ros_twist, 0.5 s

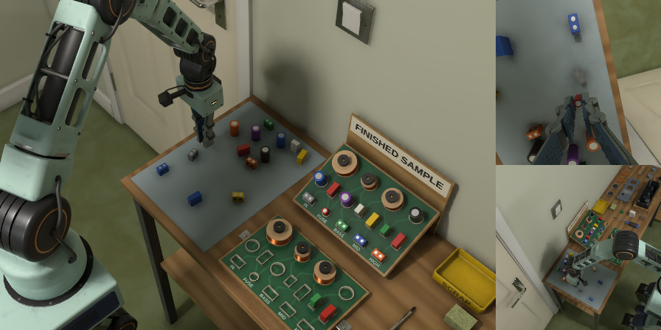R 508 179 61, 1 0 -100, 1 100 0, 12. Base. Camera -57 -614 1131, 42 48 -77, 74 -67 -1

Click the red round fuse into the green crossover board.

twist: {linear: {x: -0.085, y: -0.192, z: 0.035}, angular: {x: 0.00, y: 0.00, z: 0.00}}
gripper: {position: 0.000}
cmd_vel: {linear: {x: 0.000, y: 0.000}, angular: {z: 0.000}}
